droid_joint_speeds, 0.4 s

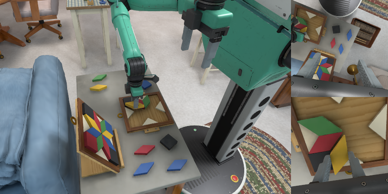R joints 82 45 -114 122 -114 68 -87, 441 -188 56, 1 0 -100, 18 98 0, 37. L joints 117 33 -81 123 -59 95 -86, 391 79 464, 0 -1 -100, 0 100 -1, 79. Torso joints 656. Camera 712 411 724, -35 -63 -69, -90 44 5

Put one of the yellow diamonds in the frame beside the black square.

[-0.04, -0.01, -0.01, -0.02, -0.04, -0.02, 0.00, 0.71, 0.00, 0.00, 0.00, 0.00, 0.00, 0.00, 0.00, 0.28, 0.000]
